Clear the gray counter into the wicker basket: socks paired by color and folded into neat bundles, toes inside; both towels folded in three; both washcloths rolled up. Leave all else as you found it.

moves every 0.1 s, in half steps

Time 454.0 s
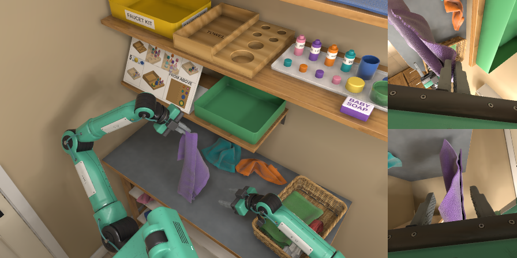C546 R522786434433552553439501421059e618771334 L489727468563577514565439544005e376736467

R497490497503502503500 L499500498485484502500
R497488497503502503500 L497500495483482504500
R495486497504502501500 L497500495483480504500
R495486497504502501500 L499500496483480504500
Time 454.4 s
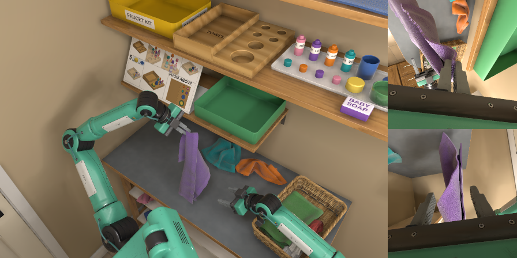C546 R522784433433550555437502422059e618771333 L488728468559580512559447560005e377735466

R495488497503502503497 L499500498481480503500
R495488497503502503500 L499500498481480503500
R495486497504502501500 L497500495483480504500e503488495
R495486497504502501500 L497500495483482504500
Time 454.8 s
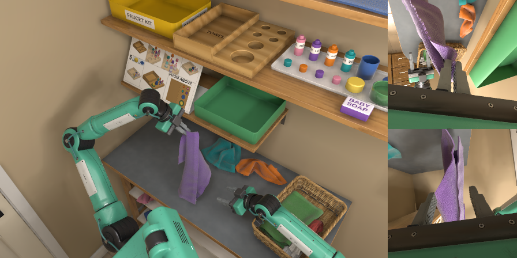C546 R521781433433547557436503423056e618770333 L488728468555583509551458575005e379733466

R493486496503502503500 L497500495481482503500
R495488497503502503500 L499502498481480503500
R495488497504502501500 L499502496483480504500
R495486497504502501500 L499500496483480504500
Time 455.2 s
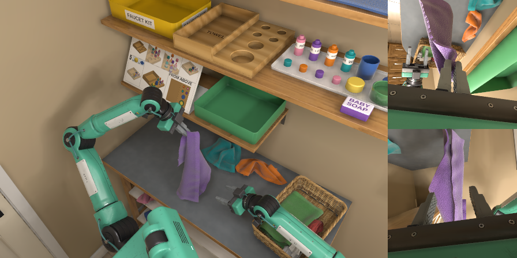C546 R519779433433545560435504424056e618768332 L488729467552585505540471587005e380731465

R495486495503502503500 L497498495483480504500
R495486497503502503500 L497500495483480504500
R495486497504502501497e499488498 L499500496484480504500
R495488497504502501500 L499500498486478505500
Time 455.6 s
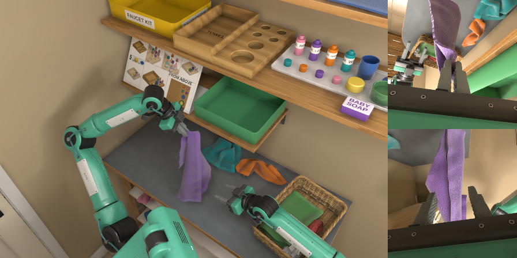C546 R518776433434542562434505425053e618766332 L487729467548587502526483595005e381730465

R495488497503502503500 L499500498486476505500e502488492
R495488497503502503500 L499502496487476503500
R495486497504502501500 L499502496487478503500
R493486496504504501500 L499500498486478505500
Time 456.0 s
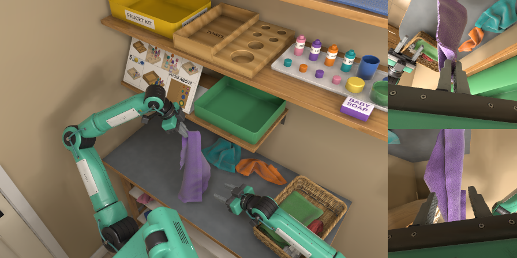C546 R517773432434539564432506427053e618765331 L487730467546589502509494599005e381728464

R493488496503502503500 L499500498486476505500
R495488495503502503500 L499502498486476505500
R495486495503502503500 L499502498486478505500
R495486497504502501500 L497500495487478503500
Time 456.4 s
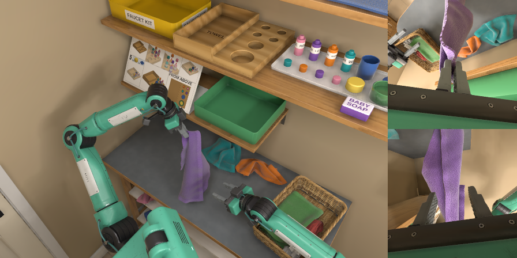C546 R516771432434536566431506428053e617763330 L487731467542591500492504600005e382726463

R494486499504502501497 L497500495487476503500
R493486496504502501500 L499502498486476505500e504488493
R493488496503502503500 L499502498486478505500
R495488495503502503500 L499500496487478503500
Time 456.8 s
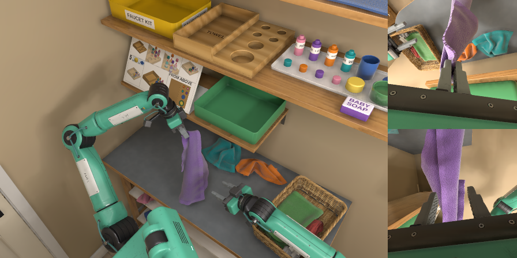C546 R515768432435534568430507429050e617761330 L487731467540592498474514596005e382724462

R495488497504502501500 L499500496489480503500
R495490497504502501500 L499500498491482504500
R497492497 L499500498491484504500
R497492497502502500500 L499500496491486502500
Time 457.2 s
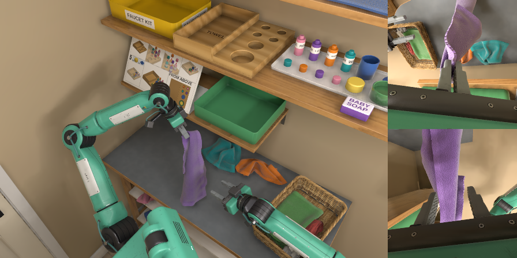C546 R514766431436532570429508430050e617760330 L487732467538593496461520590005e383723461

R497492497 L499500496494488500500
R497496497502500500500
hold
hold
hold
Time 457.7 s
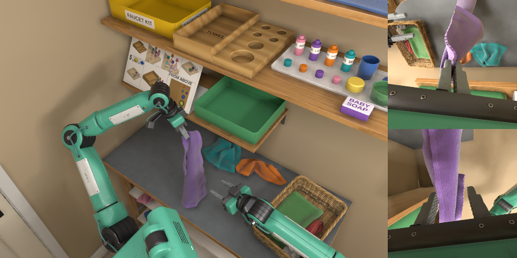C546 R514766431436531570428509431050e617759330 L487732467538593496458521588005e383723461

hold
hold
hold
hold
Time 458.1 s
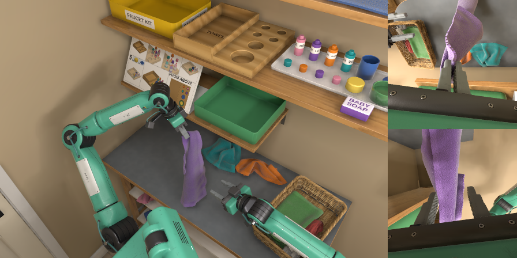C546 R514766431436531570428509431050e617759329 L487732467538593496458521588005e383723461

hold
hold
hold
hold
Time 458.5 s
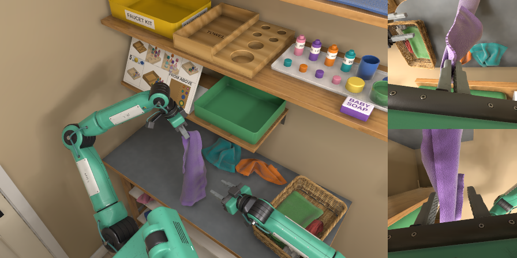C546 R514766431436531570428509431050e617759329 L487732467538593496458521588005e383723461

hold
hold
hold
hold
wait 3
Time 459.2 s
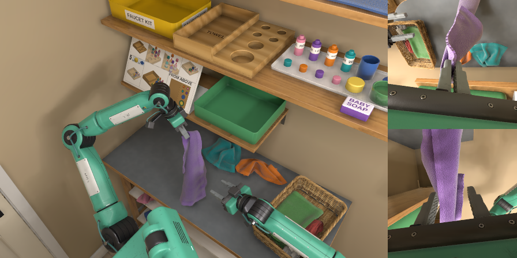C546 R514766431436531570428509431050e617759329 L487732467538593496458521588005e383723461

hold
hold
hold
hold
